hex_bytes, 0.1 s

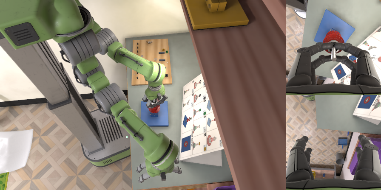R 20 800 165, 0 100 0, 98 0 20, 126, tips 18 -74 147, 18 74 147, -18 74 147, -18 -74 147. L 16 915 525, 0 100 0, 89 0 45, 3, tips 19 10 131, 18 -9 132, -18 -7 131, -18 8 131. Base. Camera 1062, -4 85 53, 100 5 0

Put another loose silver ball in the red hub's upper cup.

800800800800800800000800800800800800800800800800800800800800800800800800800E438008187FF8007E47FF8007DB7FF80081F7FF800800800
